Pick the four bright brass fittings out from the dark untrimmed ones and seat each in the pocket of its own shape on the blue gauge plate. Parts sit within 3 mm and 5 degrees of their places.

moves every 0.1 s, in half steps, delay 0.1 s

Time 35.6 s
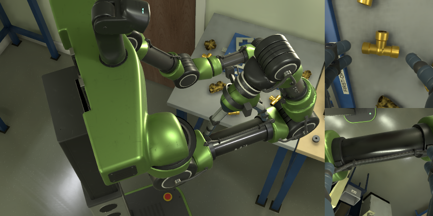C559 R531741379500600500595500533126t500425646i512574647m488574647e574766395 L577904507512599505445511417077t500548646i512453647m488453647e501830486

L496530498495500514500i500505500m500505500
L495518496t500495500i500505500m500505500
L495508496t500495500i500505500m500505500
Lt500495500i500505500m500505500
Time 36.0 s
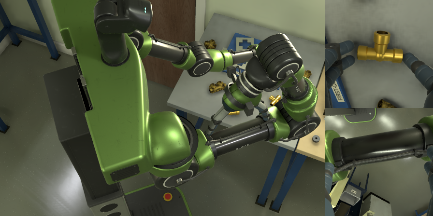C559 R532741379500600500595500533126t500425646i512574647m488574647e574766396 L577910507501600501445501417067t500543646i512459647m488459647e512821490

L496498498t500500499i500505500m500505500
Lt500499500i500501500m500501500
Lt500494499i500504499m500504499
Lt500487499i500507499m500507499
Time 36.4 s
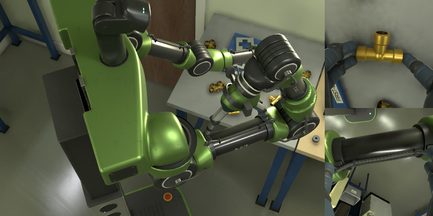C559 R531741379500600500595500533126t500425646i512574647m488574647e574766395 L576910507501600501445502416062t500541645i512462647m488462647e512821490

Lt500485498i500509499m500509499
Li500509499m500510499
Lt500486498i500511499m500511499
hold
hold
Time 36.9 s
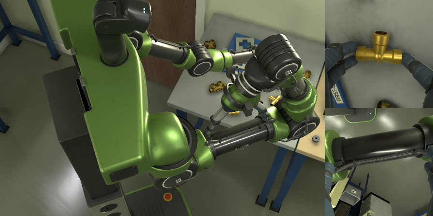C559 R532741379500600500595500533126t500425646i512574647m488574647e574766395 L577910507501600501445502416059t500538645i512463647m488462647e512821490

L496496498
hold
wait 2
L496480498
L496466498502504496500
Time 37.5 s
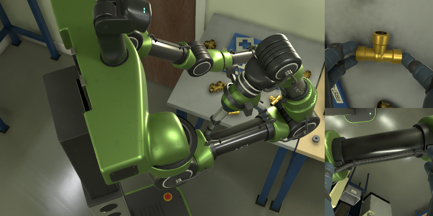C559 R532741379500600500595500533126t500425646i512574647m488574647e574766395 L576910507501600501445502416059t500538645i512462647m488462647e512821490

L496458498508512484500
L493458498512522470500
L492456496522534456500
L490446497530546444500
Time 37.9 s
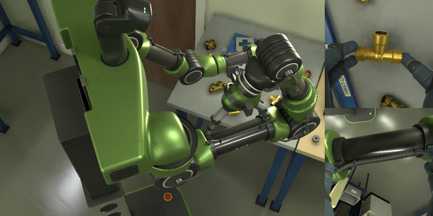C559 R532741379500600500595500533126t500425646i512574647m488574647e574766396 L576904507512599505439512421059t500538645i512463647m488462647e504828486

L496442501539564450500
L502442506542580470500
L514452515545592493500
L524468522544598509500
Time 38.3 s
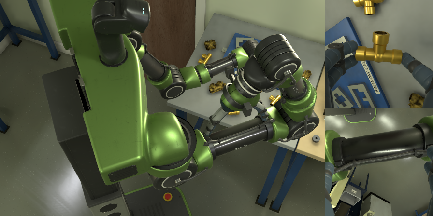C559 R531741379500600500595500533126t500425646i512574647m488574647e574766395 L577895508541590515422543455059t500538645i512463647m488462647e487839478

L530480530545600519500
L534488532542600526500
L534490534536598533500
L534492532524596545500
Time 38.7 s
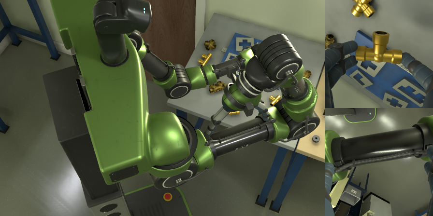C559 R532741379500600500595500533126t500425646i512574647m488574647e574766395 L582892513540591514409538517059t500538645i512463647m488462647e492837477

L533492533513594553500
L534492532504594558500
L536494533500596553500
L537494535497600542500
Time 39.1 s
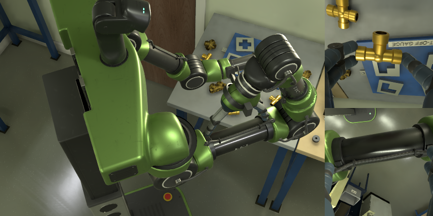C559 R531741379500600500595500533126t500425646i512574647m488574647e574766396 L588892519517599504426510567059t500538645i512463647m488462647e507828480

L535496536498604527500
L535494539498606514500
L535496539501606504500
L537494542502604499500
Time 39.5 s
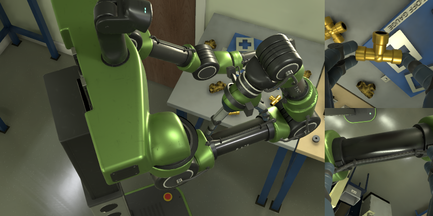C559 R532741379500600500595500533126t500425646i512574647m488574647e574766396 L595892525500600498477502597059t500538645i512463647m488462647e517818484

L536496540502592496500
L534496537501576494500
L526498528499554496500
L518498517499534496500
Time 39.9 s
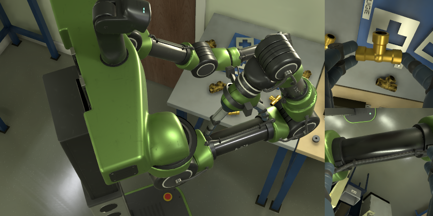C559 R531741379500600500595500533126t500425646i512574647m488574647e574766395 L601891532500600498529502596059t500538645i512463647m488462647e516818487

L509496508500518497500
hold
hold
hold
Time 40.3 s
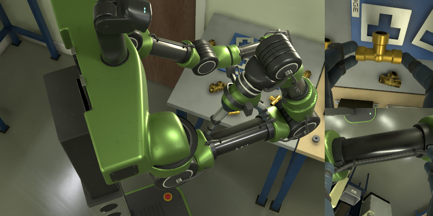C559 R532741379500600500595500533126t500425646i512574647m488574647e574766395 L603891534501600498540502592059t500538645i512463647m488462647e516817489

hold
hold
R499504498 L496502498
R497518500e499524498 L496516498e507510502
R496536498e499542498 L496532498e507526502
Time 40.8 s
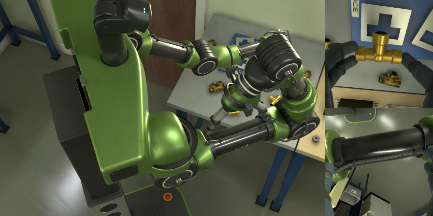C559 R532742379500600500595500533126t500425646i512574647m488574647e574766395 L603892534501600498540501592059t500538645i512463647m488462647e516818489

R496548498e499554498 L498546497e508538504
R498548497e500554500 L499546498e507542502
R499538498e500544500 L499536498e505540504
hold
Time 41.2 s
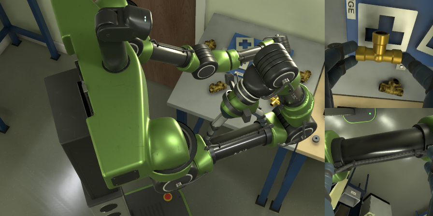C559 R532749379500600500595500533126t500425646i512574647m488574647e574773395 L603900533501600498540501592059t500538645i512463647m488462647e516824489

hold
hold
hold
hold
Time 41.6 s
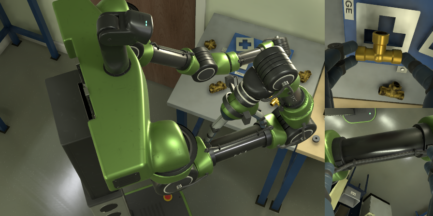C559 R532751379500600500595500533126t500425646i512574647m488574647e574776396 L603901533501600498540501592059t500538645i512463647m488462647e516828488

hold
L495498504500502500500
L489498509
R496500498 L483500513500504500500
L481500515500504500500
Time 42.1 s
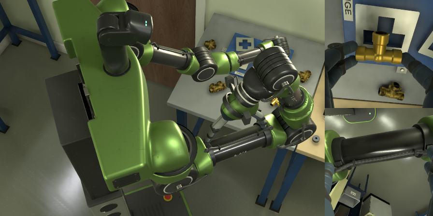C559 R532751379500600500595500533126t500425646i512574647m488574647e574776395 L603902534501600498540502592059t500538645i512463647m488462647e515828489

L484500512500504500500
L488500507
L492498503
hold
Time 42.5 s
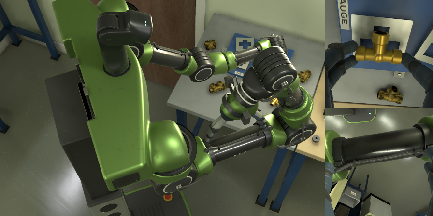C559 R531751379500600500595500533126t500425646i512574647m488574647e574776395 L600902536501600498542502591059t500538645i512463647m488462647e513829490

L497496500
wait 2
L496500498
L498504497501502502500
L498510497
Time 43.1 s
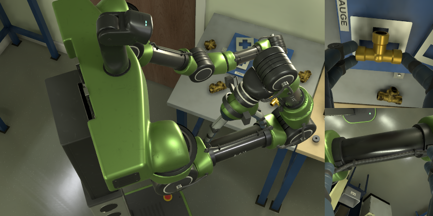C559 R532751379500600500595500533126t500425646i512574647m488574647e574776395 L600902537501600498542502591059t500538645i512463647m488462647e513830490

L499512498
L497514500500500500500
L496512498
L497506500
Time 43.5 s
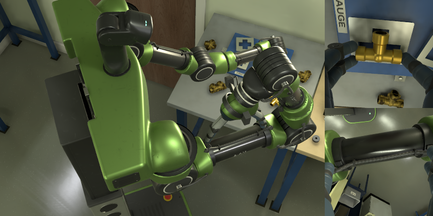C559 R532751379500600500595500533126t500425646i512574647m488574647e574776395 L600905537500600498543502590059t500538645i512463647m488462647e514829490

L497504500
hold
L496498498
hold
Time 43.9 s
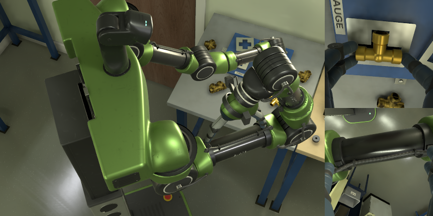C559 R532751379500600500595500533126t500425646i512574647m488574647e574776395 L600906537500600498543502590059t500538645i512463647m488462647e515828490

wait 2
Lt500493499i500506499m500506499
Lt500499500i500501500m500501500
Lt500502500i500498500m500498500
Lt500503500i500497500m500497500
